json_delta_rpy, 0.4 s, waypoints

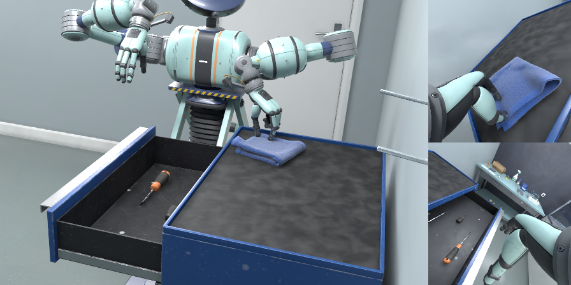R 517 -89 341, 0 0 -100, 100 0 0, 96, tips 15 -12 123, 21 106 124, 4 106 125, -13 107 122. L 459 309 190, 0 3 -100, -39 -92 -2, 16, tips 15 -25 124, 15 -68 125, 7 -43 74, -10 -40 66. Camera 1979 574 779, -89 -25 -38, -29 96 6

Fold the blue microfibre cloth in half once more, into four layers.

{"right": {"position": {"x": -0.2, "y": -0.1, "z": -0.1}}, "left": {"position": {"x": 0.0, "y": 0.1, "z": -4.1}, "rotation": {"roll": -0.1, "pitch": 0.0, "yaw": -0.1}, "grip": 0.17, "thumb": {"thumb_x": 0.0, "thumb_y": -1.3, "thumb_z": -0.2}, "index": {"index_x": 0.1, "index_y": -0.2, "index_z": 0.0}, "middle": {"middle_x": -0.2, "middle_y": 0.0, "middle_z": 0.5}, "ring": {"ring_x": 0.0, "ring_y": 0.0, "ring_z": 1.0}}}
